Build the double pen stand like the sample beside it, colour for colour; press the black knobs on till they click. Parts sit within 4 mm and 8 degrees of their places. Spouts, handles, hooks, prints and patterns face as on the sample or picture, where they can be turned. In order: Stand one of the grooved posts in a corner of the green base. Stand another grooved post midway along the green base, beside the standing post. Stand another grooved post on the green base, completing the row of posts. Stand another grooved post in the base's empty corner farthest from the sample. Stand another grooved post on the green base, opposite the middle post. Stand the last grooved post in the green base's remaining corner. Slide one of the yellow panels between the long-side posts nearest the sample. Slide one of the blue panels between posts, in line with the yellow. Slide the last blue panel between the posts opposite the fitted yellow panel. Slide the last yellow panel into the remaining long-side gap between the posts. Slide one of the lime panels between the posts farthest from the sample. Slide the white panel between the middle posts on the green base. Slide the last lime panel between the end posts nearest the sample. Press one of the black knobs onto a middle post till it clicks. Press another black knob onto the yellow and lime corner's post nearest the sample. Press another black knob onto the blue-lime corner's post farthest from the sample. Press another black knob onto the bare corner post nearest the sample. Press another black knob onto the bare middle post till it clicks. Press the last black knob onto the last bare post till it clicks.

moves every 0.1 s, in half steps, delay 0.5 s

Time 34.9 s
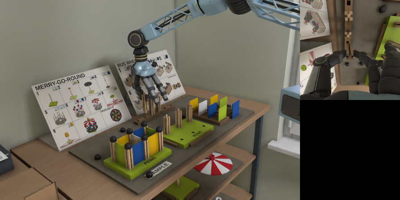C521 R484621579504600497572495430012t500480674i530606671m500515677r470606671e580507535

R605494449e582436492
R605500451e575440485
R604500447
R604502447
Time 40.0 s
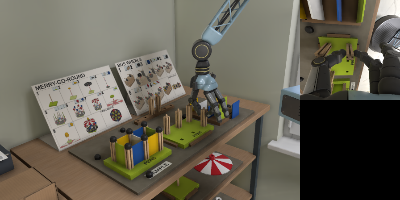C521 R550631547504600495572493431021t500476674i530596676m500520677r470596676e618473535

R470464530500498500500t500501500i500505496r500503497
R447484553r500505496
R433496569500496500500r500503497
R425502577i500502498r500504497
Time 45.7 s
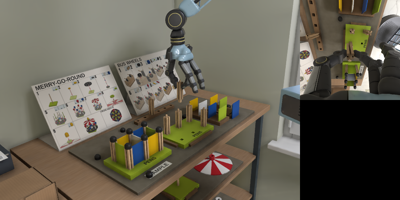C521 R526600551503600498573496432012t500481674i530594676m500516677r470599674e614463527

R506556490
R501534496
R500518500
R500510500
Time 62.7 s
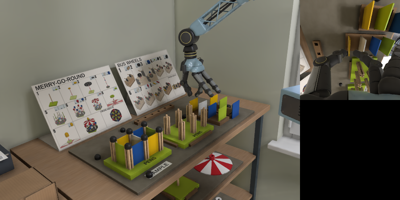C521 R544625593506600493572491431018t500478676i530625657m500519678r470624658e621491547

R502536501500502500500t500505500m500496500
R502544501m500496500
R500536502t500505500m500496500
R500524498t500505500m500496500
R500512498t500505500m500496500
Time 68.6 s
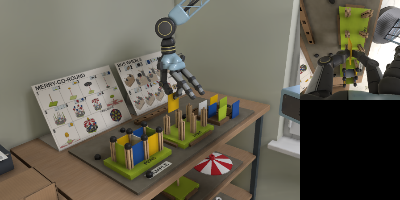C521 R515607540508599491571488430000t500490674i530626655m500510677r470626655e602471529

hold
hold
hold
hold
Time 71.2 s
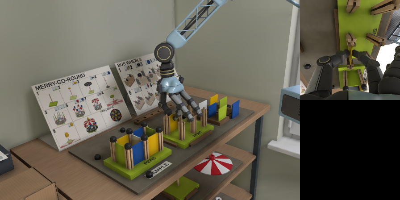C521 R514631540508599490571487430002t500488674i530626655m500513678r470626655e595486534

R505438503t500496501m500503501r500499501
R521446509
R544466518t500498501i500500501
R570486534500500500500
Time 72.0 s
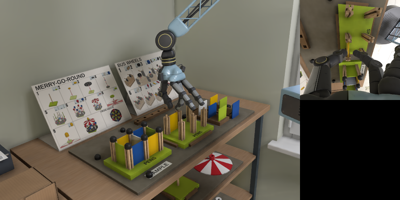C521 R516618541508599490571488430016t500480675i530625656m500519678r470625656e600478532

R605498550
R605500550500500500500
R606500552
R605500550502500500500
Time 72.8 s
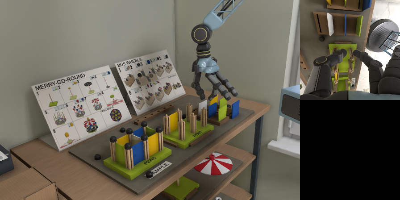C521 R557617560507599492572489431018t500478676i530625657m500519678r470625656e628468535

R575508535e568514508
R554526526502500500500e559532520
R537542517e535536524
R517544508
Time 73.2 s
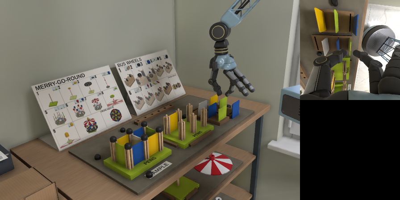C521 R578617570507599493572490431018t500478676i530625657m500519678r470625656e643466535

R504532501
R500516500
R502506500
R500502500
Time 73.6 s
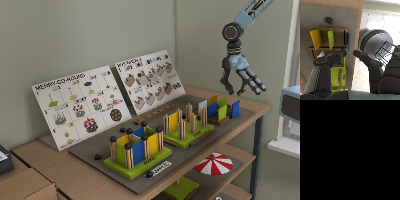C521 R593620577507600493572490432018t500478676i530625657m500519678r470625656e656469537

hold
hold
R500502500t500501500
R499518502t500504500m500497500
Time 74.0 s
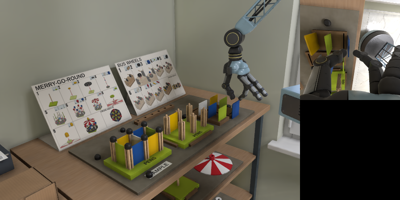C521 R594626578507600493572491432018t500478676i530625657m500519678r470625656e657473540

R497534503500498500500t500505500m500496500
R497542503t500505500m500496500
R499536502t500505500m500495500
R502524500t500505500m500495500
R502512500t500505500m500495500
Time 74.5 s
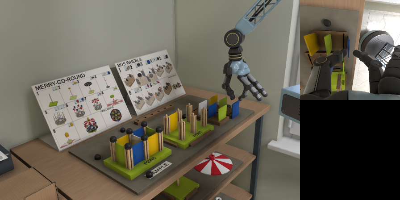C521 R594626578507600494572491431017t500479676i530625657m500519678r470625656e657473540

Rt500505500m500495500
Rt500501500m500499500
Rt500512494i500497502m500480490r500496504
Rt500524486i500494505m500463476r500493506
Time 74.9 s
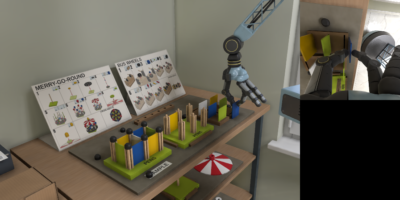C521 R594634578507600493573490432006t500485676i530625657m500514678r470625656e655479543

Rt500532479i500493506m500453465r500493506
R500500500t500531481i500492506m500454467r500492506
Ri500506494r500507494
Rm500453467
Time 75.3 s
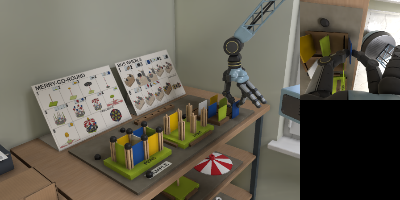C521 R594635578507600494573491432001t500488676i530625657m500512679r470625656e655479544

hold
Ri500504497
hold
hold
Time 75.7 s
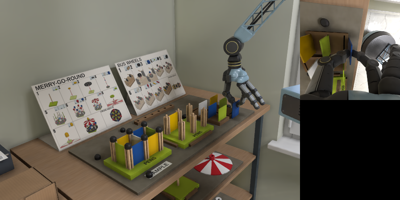C521 R594635578507600494573491432000t500490674i530617663m500510677r470617663e655479544

hold
hold
hold
hold
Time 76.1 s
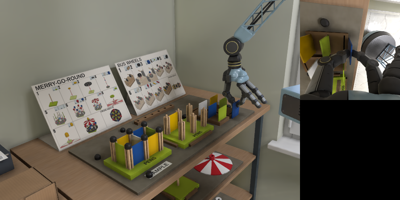C521 R594635578507600494573491432000t500490674i530627655m500510677r470626656e655479544

R500484500
R500464500
R498432500
R495410497
R479400491
R461404483
R438420476
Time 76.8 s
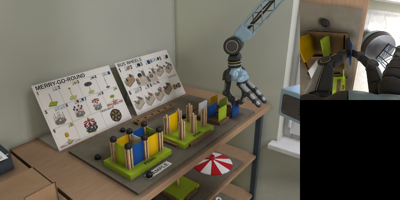C521 R594633578507600494573491432000t500490674i530626655m500510677r470626656e655479543

R424436470498502500500
R410460463
R401480461
R399494460
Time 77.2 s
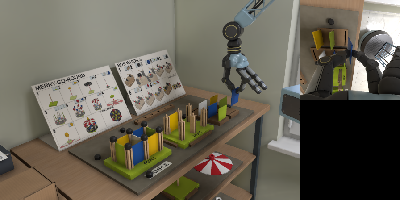C521 R591615577507600494573491432000t500491674i530626655m500510677r470626656e657468536

R399498461500502500500
R401500461e436516506
R401500459e436518506
R403500460e435518504
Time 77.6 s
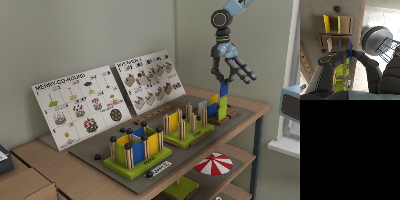C521 R577604572507600494572491431000t500491674i530626655m500510677r470626656e650462531

R408500463e436516500
R419500467e444516500
R433500474
R454500481
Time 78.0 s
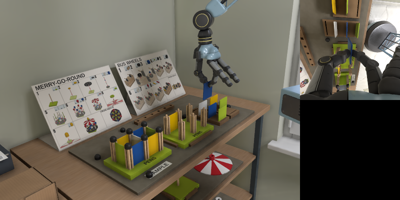C521 R554603563507600493571490431000t500491674i530626655m500510677r470626656e636464532

R470500487500502502500
R484502494
R493506498
R500510500
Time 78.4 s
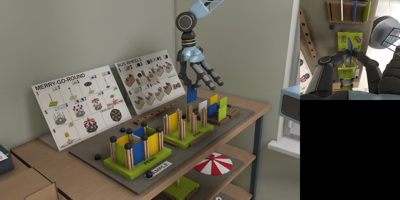C521 R536603555507600493572490431000t500491674i530626655m500510677r470626656e623467533

R500510500
R502506500
hold
hold
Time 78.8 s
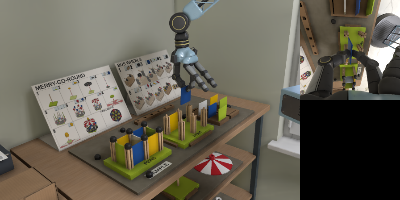C521 R530603553507600493571491430000t500491674i530626655m500510677r470626656e618469533

R500500500
hold
hold
hold
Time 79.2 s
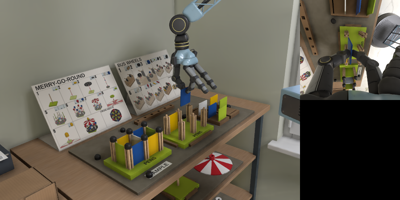C521 R530605553506600493571491430000t500491674i530626655m500510677r470626656e617470533

R491506506495500495500
R485512512492500492500
R485518512
R495514505498500499500
R502508500
R502508500
R500512500
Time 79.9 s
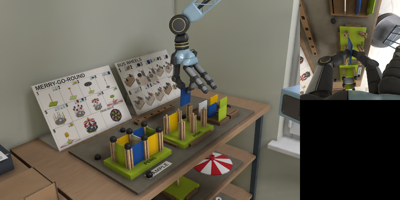C521 R530605553508599492571489430000t500491674i530627655m500510677r470626656e616471534

R500512500
hold
hold
hold
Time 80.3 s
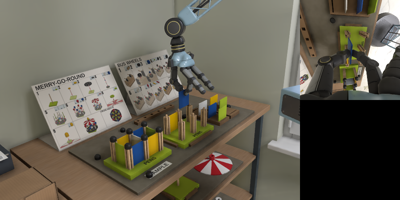C521 R528608555510599489571485431000t500491674i530626655m500510677r470626656e614476536

R500522500
R500548500
R500574500
R500582500
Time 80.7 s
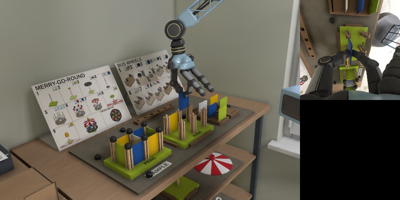C521 R528610555510599489571485431000t500491674i530626655m500510677r470626656e613477537

R502570500500498500500
R500546500
R500522500
hold
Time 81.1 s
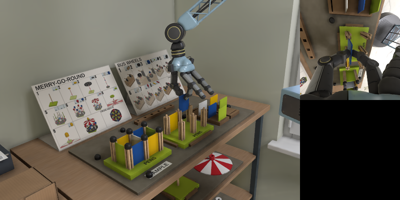C521 R528615555510599489571485431000t500491674i530626655m500510677r470626656e612479538

R500502500
hold
hold
Rt500516492m500473486
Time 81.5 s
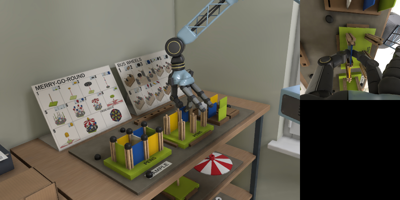C521 R528629555510599488571484431000t500491674i530626655m500510677r470626656e608488541

R500498500t500501500m500499500
Rt500499500m500500501
Rm500500499
Rt500499499m500499499
Rm500500499
Rt500496499m500503499
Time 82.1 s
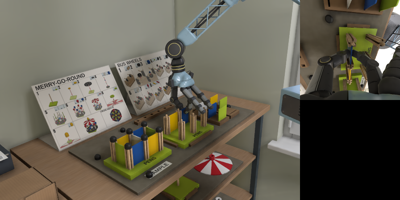C521 R528630555510599489571485431000t500491674i530626655m500510677r470626656e608488542

R502492500t500497500m500502499
R502478500t500493501m500505500
R500460500t500493501i500499501r500499501
R500444500t500494501
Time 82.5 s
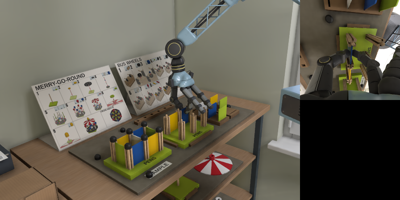C521 R528630555510599489571485431002t500488675i530626655m500513678r470626656e608488542

R510442506t500496501i500499501m500502500
R528456514500500502500i500499501
R551474528502500501500
R577490542502500501500
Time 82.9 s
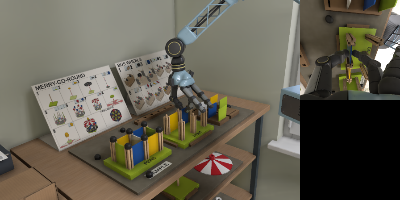C521 R528629555510599489571485431006t500486674i530626655m500515677r470626656e608487541

R594498553502500501500
R603500555502500501500e581486509
R596500552502500501500
R585502544502500501500
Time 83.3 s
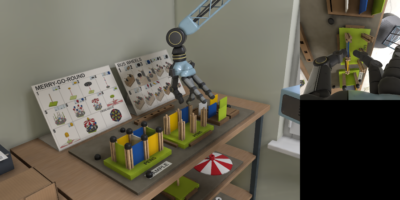C521 R530618556510599489571486431017t500479675i530625656m500519678r470625657e613480539

R567514537502500501500
R548534525
R529544515
R515540509
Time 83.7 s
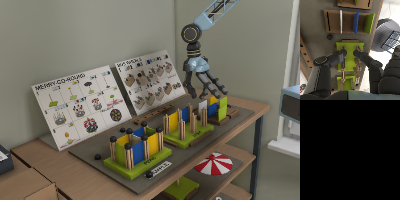C521 R548616566508599492571488431017t500479675i530625657m500519678r470625657e627476540

R507528502
R502514500
hold
hold
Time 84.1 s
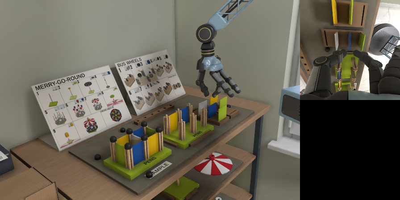C521 R562620573507600493572490431018t500479675i530625657m500519678r470625657e637476541

hold
hold
R500518498500502502500t500502500m500498500
R500536498t500504500m500496500
